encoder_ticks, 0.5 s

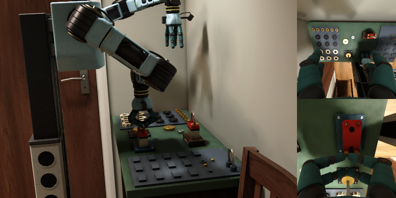R joints 53 7 -100 101 51 -85 -81, 266 62 869, 0 1 -100, -100 0 0, 3, tips 19 -9 109, 19 10 109, -19 7 108, -19 -7 108. L joints 110 55 -94 108 -75 98 -36, 441 216 1193, 0 0 -100, 0 -100 0, 112, tips 19 66 131, 19 -66 131, -19 -66 131, -19 66 131. Torso joints 814. Base. Camera 99 -1387 1305, 13 97 -21, 99 -14 -5
2654,2126,916,3197,2629,1085,1123,3,19,-9,109,19,10,109,-19,7,108,-19,-7,108,3303,2669,978,3279,1196,3165,1642,112,19,66,131,19,-66,131,-19,-66,131,-19,66,131,814,0,0,2048

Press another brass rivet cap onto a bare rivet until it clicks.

2691,2240,941,3253,2663,1099,1057,14,19,-15,109,19,15,109,-19,14,108,-19,-14,108,3303,2667,978,3278,1196,3165,1643,112,19,66,131,19,-66,131,-19,-66,131,-19,66,131,814,0,0,2048
